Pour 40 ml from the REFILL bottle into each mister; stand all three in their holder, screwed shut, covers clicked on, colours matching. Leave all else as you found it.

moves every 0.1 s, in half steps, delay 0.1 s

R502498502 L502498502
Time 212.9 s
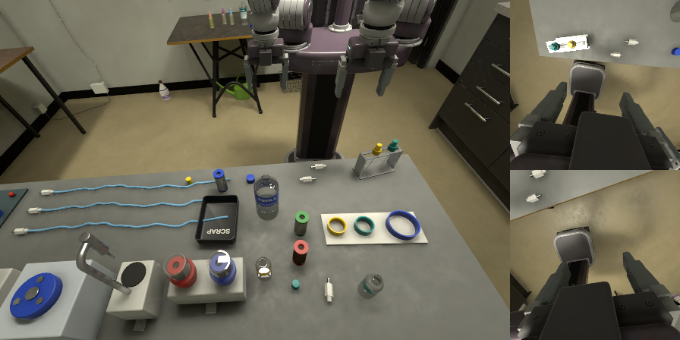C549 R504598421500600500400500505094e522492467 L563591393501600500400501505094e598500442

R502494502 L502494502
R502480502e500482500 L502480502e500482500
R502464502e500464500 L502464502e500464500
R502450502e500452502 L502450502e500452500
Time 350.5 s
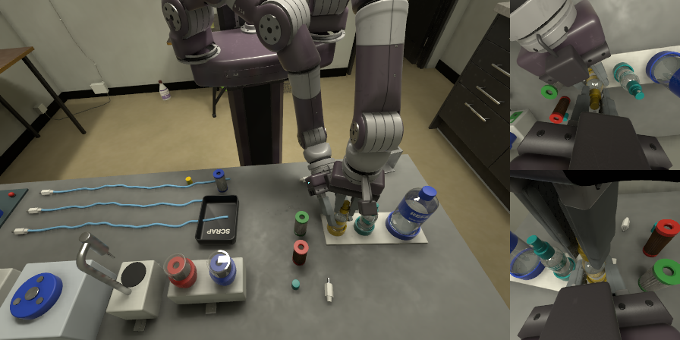C549 R548638326526554420405500469033e512544389 L547627329499600499595500468021e547520379

hold
L498504504
L498506504500502500500
L500506506
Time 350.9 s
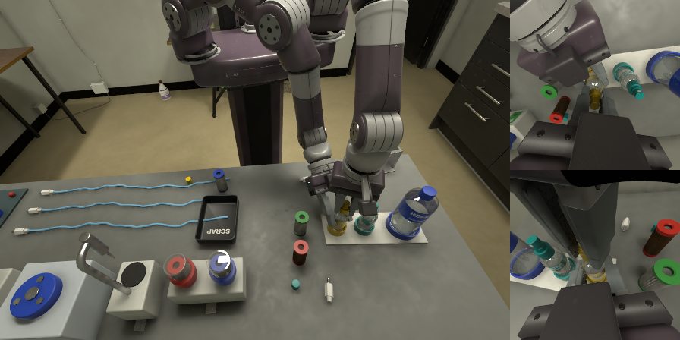C549 R548638326526554420405500469033e512544388 L547627329500600499595500468021e546520379

L507504512
L507504512500500500500
L507506512
L507506510
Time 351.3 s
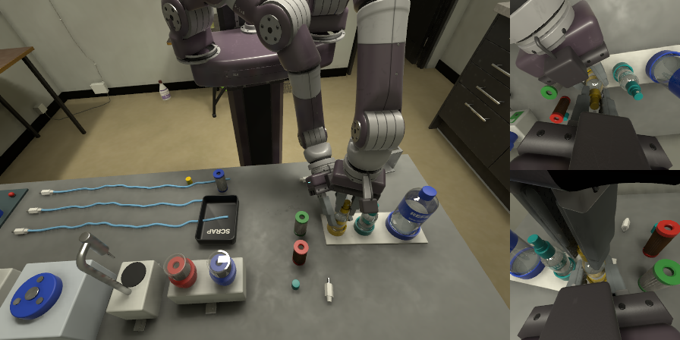C549 R549638326526553420405499468033e512544389 L547627329499600498595501468021e547519379

L509506510
L511506509
hold
L506506508
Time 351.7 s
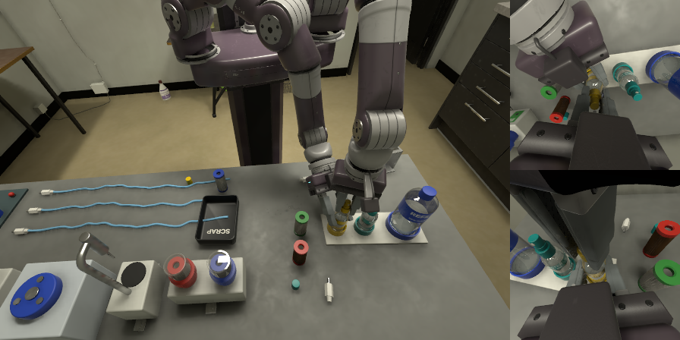C549 R549638326526554420405498468033e512544389 L547627329498600498595501468021e548519379

L500508506
L496506504
L494506504
L494506504
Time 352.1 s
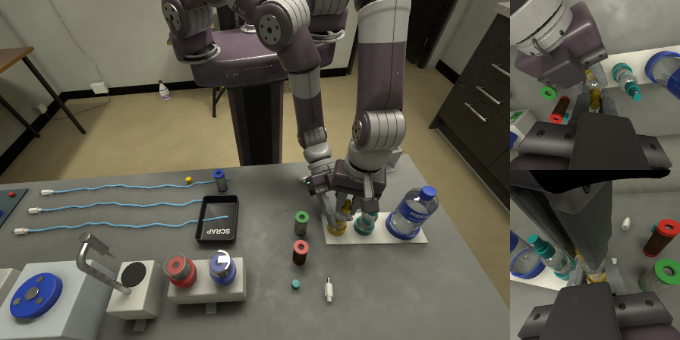C549 R549638326527553420405500469033e512544389 L547627329499600498595500468021e547519379

L494506504502502498500
L496506504
L498504504
L498504502
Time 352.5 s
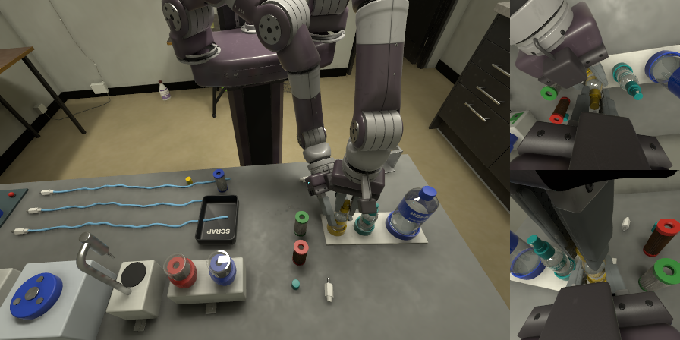C549 R549638326527553420405501469033e512544388 L547627329500600499594500467021e547520379

hold
L500504500
L500504498
L498504498
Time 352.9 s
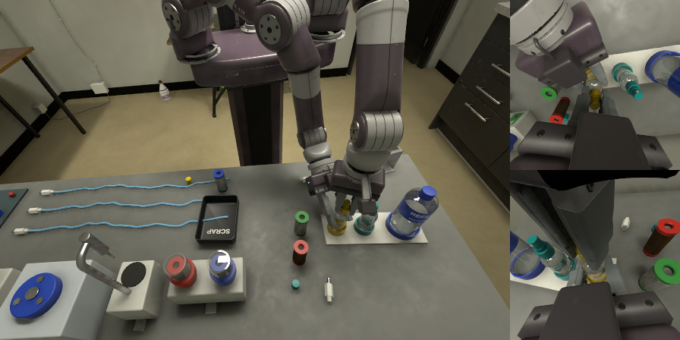C549 R549638326527554420405500469033e512544388 L547627329500600499594500467021e547520379

L498504498
L500504496498500500500
L498504496
L498504494
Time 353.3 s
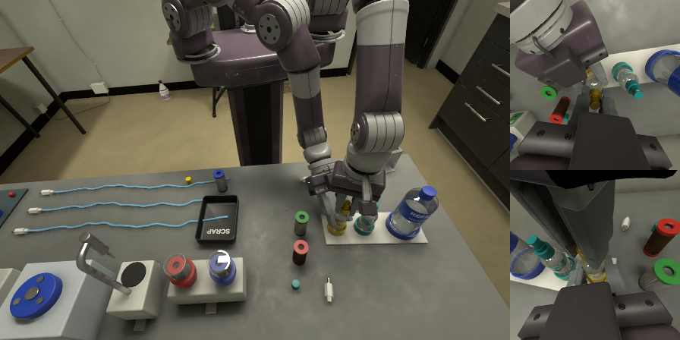C549 R549638326527554420405501469033e512544388 L547627329500600500594500467021e547520379

L496504494
hold
hold
L500498498
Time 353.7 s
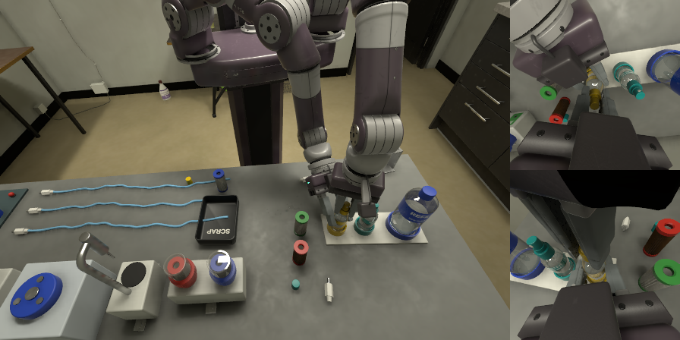C549 R549638326526555420405500469033e512543388 L547628328500600500594500467021e546521378

L500500500
L500502500500500498500
L500502500
L498500500
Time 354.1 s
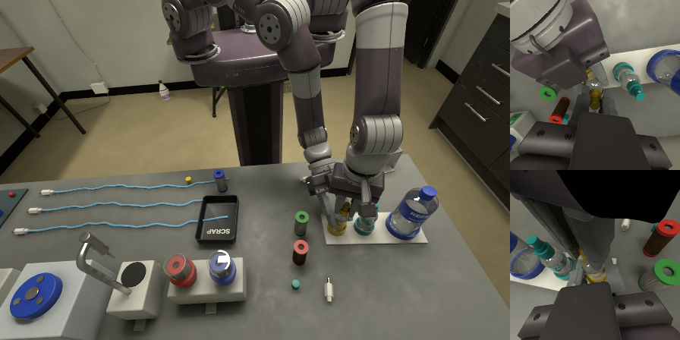C549 R549638326526554420405500469033e512543388 L547628329500600500594500467021e546521378

L498502500
hold
L498502500
L500504500
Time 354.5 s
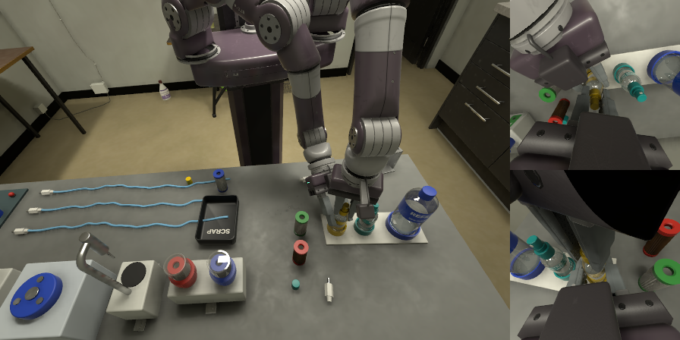C549 R548638326526554420405500469033e512544389 L547629329500600501594500467021e546522378

L500506500498502500500
L498508502
L498508502500500500500
hold
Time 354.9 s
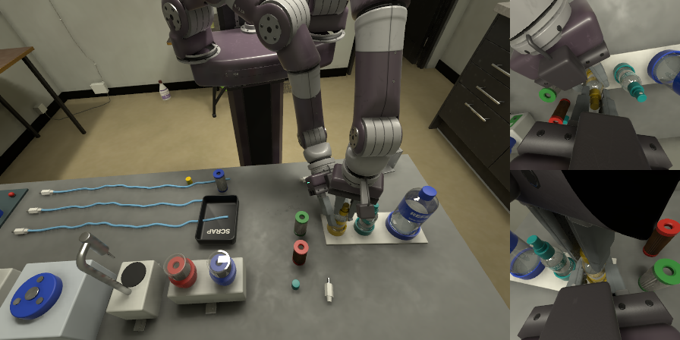C549 R548638326526554420405500469033e512544388 L547629329500600500594500466021e546522378

hold
L498506504
L500506506502500500500
R498498500500500500500 L498498500500500500500
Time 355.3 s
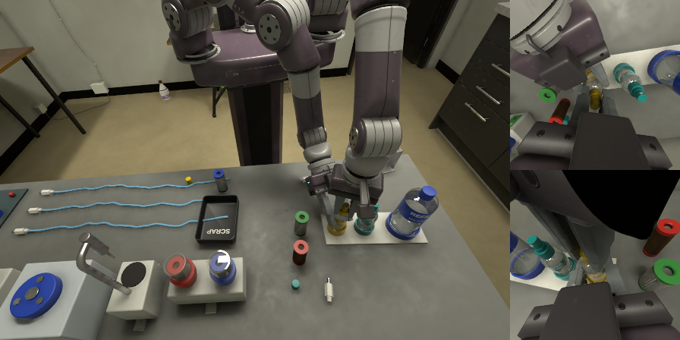C549 R548638326527554420405500469033e512544388 L547629329500600500594500466021e547522378

hold
hold
hold
hold
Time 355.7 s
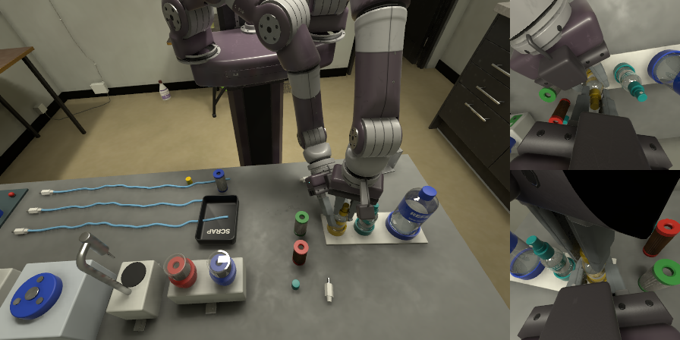C549 R548638326527554420405500469033e512544388 L546629329500600501594501466021e546522378

hold
hold
L500498502500504500500
L500500502498540500500
